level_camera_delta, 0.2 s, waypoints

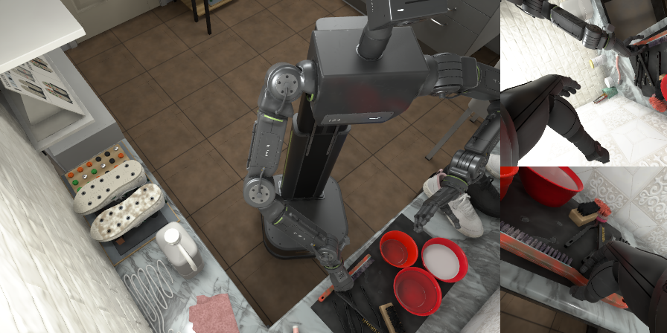R 319 1251 251, 10 99 8, 52 2 -86, 16, tips 13 20 105, 13 59 105, 5 37 62, -8 34 55, -18 33 50. L 527 945 332, 6 41 -91, 100 0 7, 81, tips 12 19 99, 17 -97 100, 3 -98 101, -10 -99 97, -24 -95 80. Base. Camera 1271, 0 87 49, 100 0 0

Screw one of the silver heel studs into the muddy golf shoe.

R490410510500501501501t500500500i500500500m500500500l500500500 L501500500t500499500i500501500m500500500r500500500l499499500 B500500500
